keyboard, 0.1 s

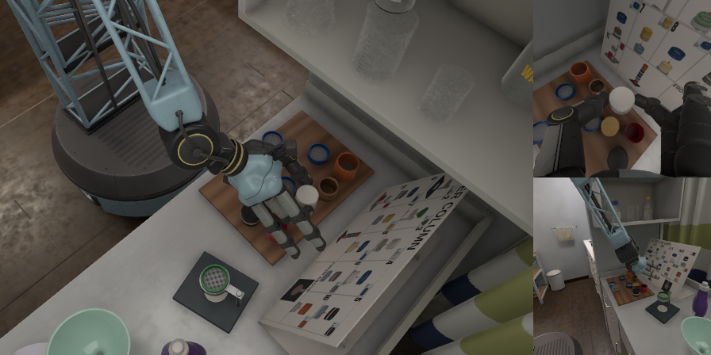R 121 782 395, 74 67 -1, -1 -1 -100, 37, tips 0 -32 175, 30 108 170, 0 28 177, -30 107 171. Camera 909, 5 87 48, 100 -6 0

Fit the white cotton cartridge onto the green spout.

> a12 r8 s10 e4 x14 index 0 -2 1 ring 0 1 -1
